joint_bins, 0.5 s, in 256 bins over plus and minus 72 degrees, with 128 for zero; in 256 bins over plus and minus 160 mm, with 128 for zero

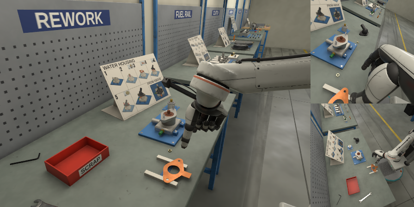R joints -22 -7 105 -71 105 87, 519 24 1005, 23 1 -97, 0 -100 -1, 54, tips 21 13 177, 21 115 178, 9 62 105, -14 57 94, -31 56 85. Torso joints 327. Base. Camera 349 588 1396, 44 -79 -43, -88 -48 0

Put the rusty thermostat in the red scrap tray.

138 118 138 131 101 145 48 128 140 128 128 113 128 128 128 128 128 128 128 128 128 128 128 128 128 128
